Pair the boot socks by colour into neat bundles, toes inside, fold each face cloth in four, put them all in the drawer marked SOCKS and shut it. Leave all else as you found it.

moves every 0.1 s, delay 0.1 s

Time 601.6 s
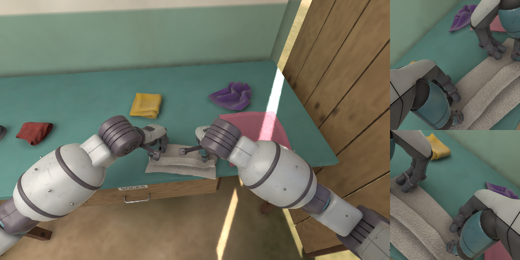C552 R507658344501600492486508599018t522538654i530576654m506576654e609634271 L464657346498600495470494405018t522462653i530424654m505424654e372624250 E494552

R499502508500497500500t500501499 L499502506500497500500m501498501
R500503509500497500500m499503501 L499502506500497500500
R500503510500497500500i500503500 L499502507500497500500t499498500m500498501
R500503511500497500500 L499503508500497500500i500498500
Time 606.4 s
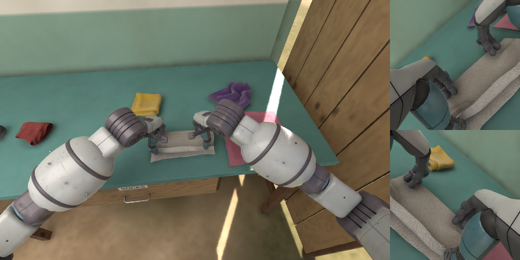C552 R506656360501600496469504595065t521516654i530602655m506602655e610630278 L463655355499600496487496401064t521483653i530399655m506399655e377627254 E494552

R501498489 L501499489t500502500m500499500
R501500488 L501500488
R501500488 L501499488
R501500488 L501499488
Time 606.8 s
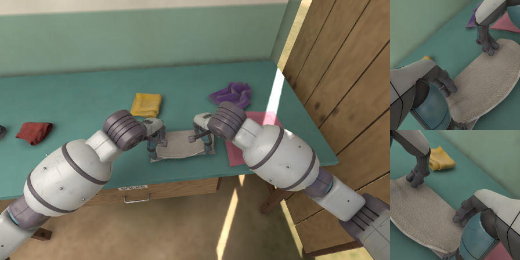C552 R507655355501600497469504595071t521513653i530603655m506603655e611630275 L463655350499600496487496401071t521487653i530396655m506396655e376627251 E494552

R501500487 L502499487
R501499486 L502500487
R502499487 L501500487
R502499487 L501498487
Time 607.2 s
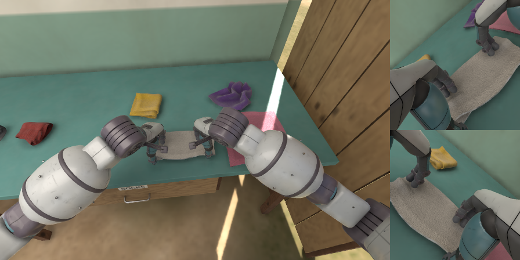C552 R507655350501600497469504595071t521513653i530603655m506603655e613631273 L464654345499600496487496401071t521487653i530396655m506396655e375627248 E494552

R501499488 L501498488
R501498490 L501498490
R501497493 L501497493
R500496495 L501496495
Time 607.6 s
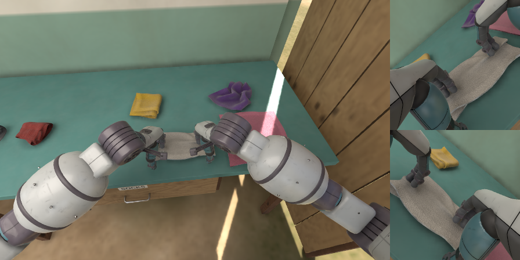C552 R508654345501600497469504595071t521513653i530603655m506603655e614631271 L464653340499600496487496401071t521487653i530396655m506396655e374628246 E494552

R500494496 L501494496
R500491496e502496504 L500492496
R500489497 L500489497
R500488497 L500488497e497495506
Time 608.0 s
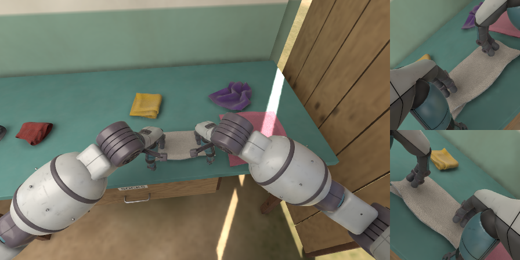C552 R508651343501600497469504595071t521513653i530603655m506603655e615630272 L464650338499600496487496401071t521487653i530396655m506396655e374627246 E494552

R500488498 L501488497
R500488499 L500488498
R500490499 L500490500
R500493500 L500493500
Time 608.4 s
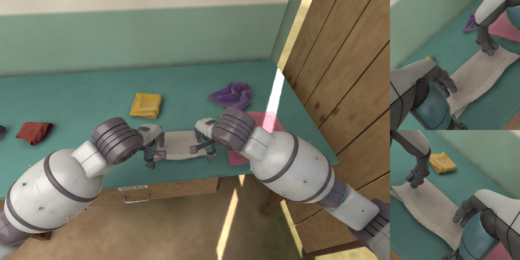C552 R508646342501600496469504595071t521513653i530603655m506603655e614629274 L464645337499600496487496401071t521487653i530396655m506396655e373625248 E494552

R500496500 L501496500
R500498500 L500498500
hold
hold
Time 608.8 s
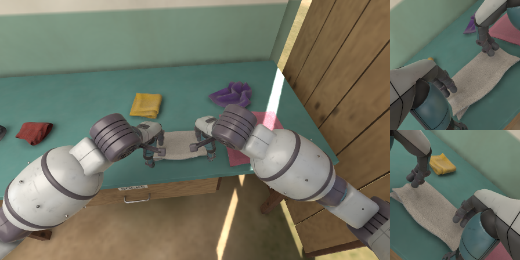C552 R508644342501600496469504595071t521513653i530603655m506603655e614629274 L464643337499600496487496401071t521487653i530396655m506396655e373625249 E494552

hold
R501500501500498500500t500504500i500497500m500496500 L496499500
R501500503500495500500t500508500i500493500m500493500 L490498500
R501500505500491500500t500511500i500490500m500490500 L484496500500501500500
R501500506500488501500t500511500i500489500m500489500 L479495500500502499500
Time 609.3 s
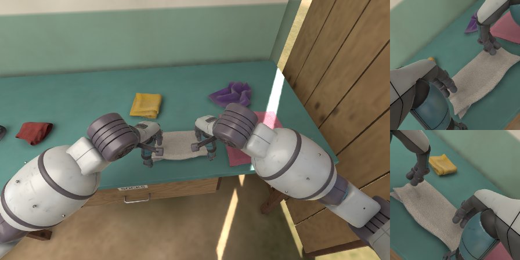C552 R508644343502600496464504593061t521518653i530599655m506598655e616627275 L462643337499600496487496401071t521487653i530396655m506396655e370623247 E494552

R502499507500486501500t500510500i500489500m500489500 L476494500500502499500
R501499507500486501500t500508500i500495500m500495500 L475494500501502500500
R502500507500486501500t500503500i500495500m500496500 L476495501
R502500506500486501500t500499500i500499500m500499500 L476495501500501500500
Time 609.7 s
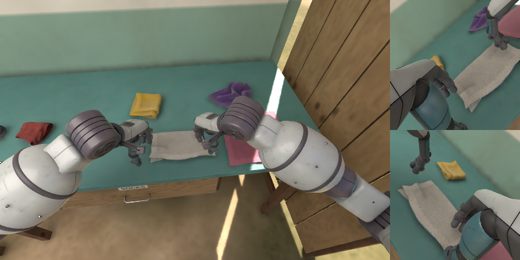C552 R509644346502600497446503584038t522529654i530588655m506588655e621623277 L452640337499600497484497401071t521487653i530396655m506396655e362617242 E494552

R501500507500486500500t500503499i500495499m500497499 L476495500500502500500
R501500507500486500500t500501500i500499500m500499500 L476494500
R501499507500486501500t500504500i500498500m500499500 L476494500500502499500
R502500507500487501500t500507499i500497500m500498500 L476494501500502499500e481478487
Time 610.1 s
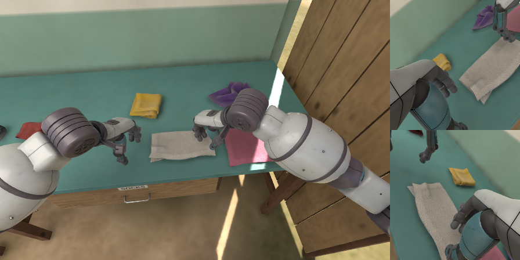C552 R509644349502600498430503571034t522530653i530584654m506585654e624618279 L442638337499600497481497402071t521487653i530396655m506396655e354610236 E494552

R502499507500487501500t499500500i500501500m500499500 L476495500
R502500507500486501500t500498500m500501500 L477495500501501500500
R501500507500486500500m500501500 L477495500501502500500
R501499507500486500500 L476494501
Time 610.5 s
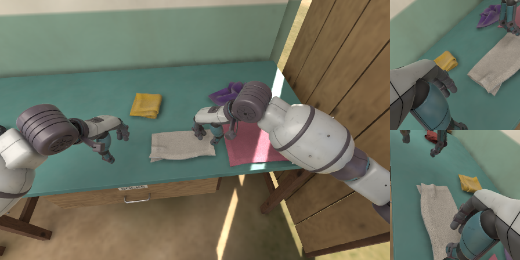C552 R510644352501600498417502555033t521532653i530585654m506585654e626614282 L432636338500600498479498402071t521487653i530396655m506396655e347601230 E494552

R501499507500486501500 L476494500500502500500
R502500507500487501500 L476494500500502500500
R502500507500487500500 L476494500500502500500
R502500506500486500500 L476495500
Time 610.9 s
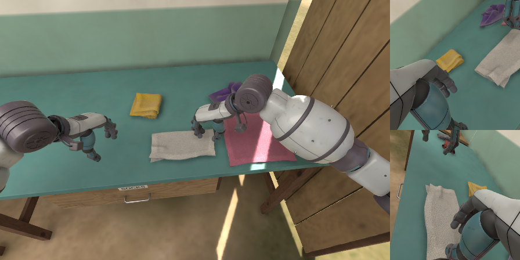C552 R511643355501600499407501537034t521531653i530585655m506585654e626611286 L421633338499600498476498403071t521487653i530396655m506396655e341592225 E494552

R501500507500486500500 L476495500501502499500
R501500507500486500500 L476494501
R501499507500486501500 L476494501500502500500
R502499507500487501500 L477494500
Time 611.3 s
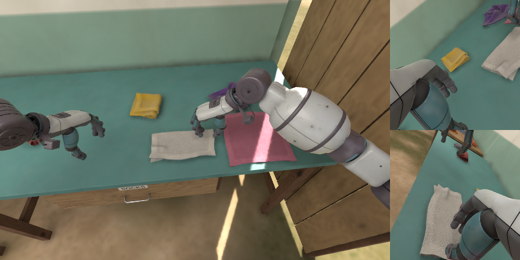C552 R511643357501600500402501519034t521531653i530585655m506585654e625610289 L412631338500600499474499403071t521487653i530396655m506396655e337585220 E494552

R502500506499488500500 L479495500500501500500
R501500505500490500500 L482496500501501500500
R500500504500493500500 L487497500
R501500503500495499500 L492498500500501500500
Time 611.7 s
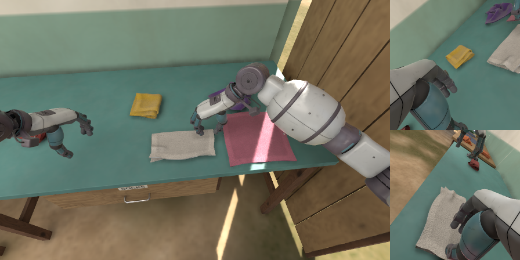C552 R512643360500600500400500501034t521531653i530585655m506585654e622608292 L403629338500600500472500404071t521487653i530396655m506396655e334576216 E494552

L496499500
R500500500
hold
hold
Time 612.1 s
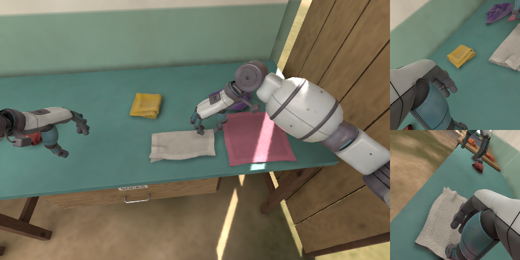C552 R512643361501600500400501497034t521531653i530585655m506585654e621608294 L401628338500600500471500404071t521487653i530396655m506396655e333573216 E494552

R500503500500500501500
R499508500500499501500
R499513499500498501500
R498516499500497501500
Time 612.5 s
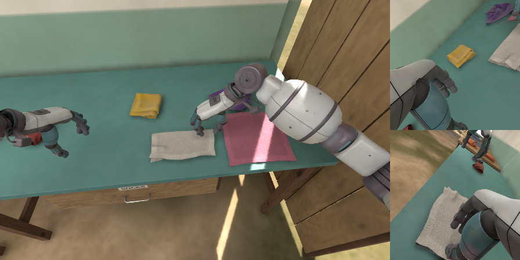C552 R511646361500600500400500495034t521531653i530585655m506585654e621609293 L401628338500600500471500404071t521487653i530396655m506396655e333573216 E494552

R498518499500497501500
R497518499500497501500
R498516499
R499513499500498501500
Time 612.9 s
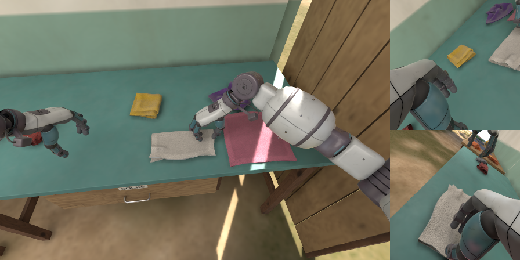C552 R510654360498600500400498492034t521531653i530585655m506585654e619612292 L401628338500600500471500404071t521487653i530396655m506396655e333573216 E494552

R499509500
R499507500
hold
hold
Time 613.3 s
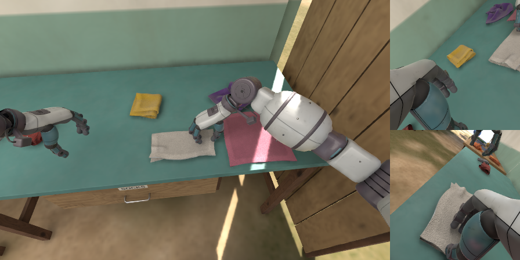C552 R510657360497600500401497490034t521531653i530585655m506585654e619613291 L401628338500600500471500404071t521487653i530396655m506396655e333573216 E494552

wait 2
R500501500
R500502500
R500503500
R500503500
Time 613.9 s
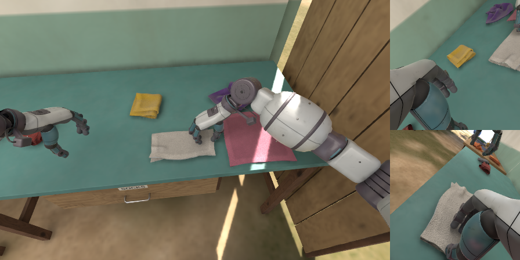C552 R510657360497600500401497490034t521531653i530585655m506585654e619613291 L401628338500600500471500404071t521487653i530396655m506396655e333573216 E494552

R500503500
R500503500
R500504500
R500504499
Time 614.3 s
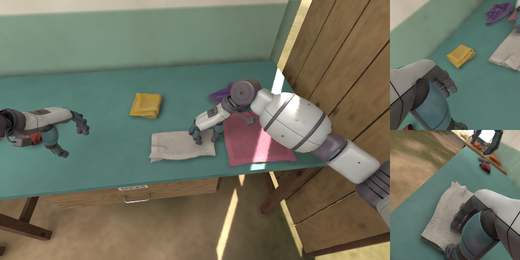C552 R510658360497600500401497490034t521531653i530585655m506585654e619613291 L401628338500600500471500404071t521487653i530396655m506396655e333573216 E494552

hold
R500503500
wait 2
Rt500502500i500499500m500499500
R499503500t500505500i500496500m500496500
R498502500
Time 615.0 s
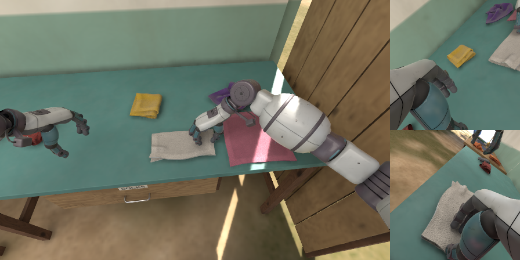C552 R510659360497600500401497490033t521531653i530585654m506585654e618614291 L401628338500600500471500404071t521487653i530396655m506396655e333573216 E494552

R497503499t500505500i500496500m500496500
R497503499t500504500i500495500m500496500
Rt500504500m500496500
R498503500t500505500i500495500m500496500
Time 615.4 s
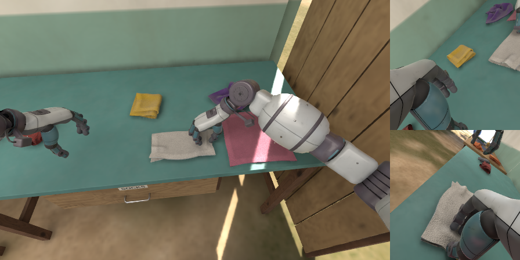C552 R509659360497600500400497490024t521536653i530580655m506580654e618614291 L401628338500600500471500404071t521487653i530396655m506396655e333573216 E494552

R497503500t500505500i500495500m500496500
R497503499t500506500i500495500m500496500
R498503499t501506500i500495500m500496501
R498503500t501507500i500494500m500496501
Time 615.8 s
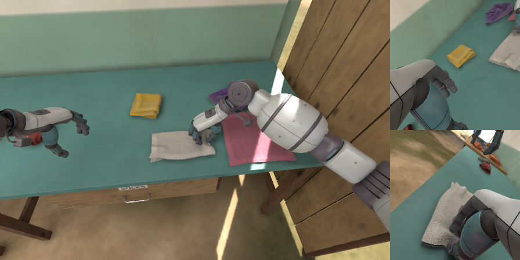C552 R508659360497600500400497490015t521540654i530575655m506575654e617614291 L401628338500600500471500404071t521487653i530396655m506396655e333573216 E494552

R497503500t501507499i500494499m500495500
Rt500508499i500493499m500494499
R498504499t500503499i500494500m500494500
R498503499i500494500m500495500
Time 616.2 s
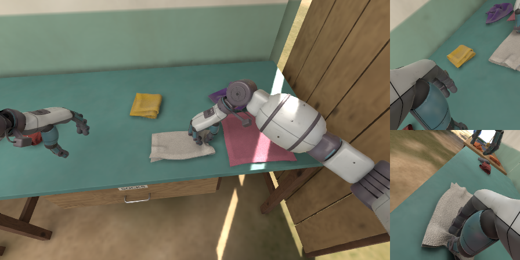C552 R507658360497600500401497490007t521543654i530570655m506570655e617615292 L401628338500600500471500404071t521487653i530396655m506396655e333573216 E494552

Ri500493499m500494500
R500504500i500493499m500494500
Ri500497499m500494499
R501503500t501512497i499494498m500497498
